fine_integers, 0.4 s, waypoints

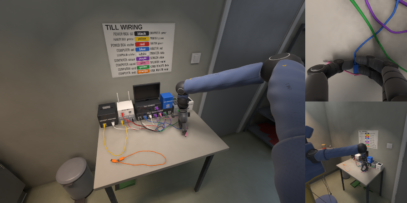R 738 -460 805, -5 -11 -99, 95 -31 -1, 7, tips 0 -18 159, 15 7 160, -15 17 160. Base. Head -17 32. Camera 142 -34 1502, 81 -24 -54, -29 -96 0
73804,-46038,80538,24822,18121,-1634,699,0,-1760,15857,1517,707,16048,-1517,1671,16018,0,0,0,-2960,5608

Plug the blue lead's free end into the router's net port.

73801,-46039,80526,24827,18123,-1634,0,0,-1274,15644,1517,218,15828,-1517,1182,15813,-2,4,3,-2958,5609
